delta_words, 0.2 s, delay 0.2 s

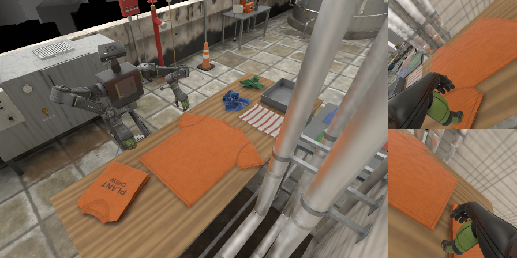R -428 965 912, 0 100 0, 70 0 -71, 57, tips 15 11 124, 21 81 125, 4 84 125, -12 82 122, -27 83 111. L -132 970 1271, 0 100 0, -70 0 71, 57, tips 15 -10 124, 21 -81 125, 4 -84 125, -12 -83 122, -27 -82 111. Base. Camera 1113, -3 68 73, 100 4 0

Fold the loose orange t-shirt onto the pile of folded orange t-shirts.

R right 31 down 67 near 6 tipaway 0 close 13t500506500i500493500m500492500r500493500l499507498 L right 16 down 65 away 41 tipaway 0 close 13t500493500i500506500m500508500r500507500l499504498 B500500500
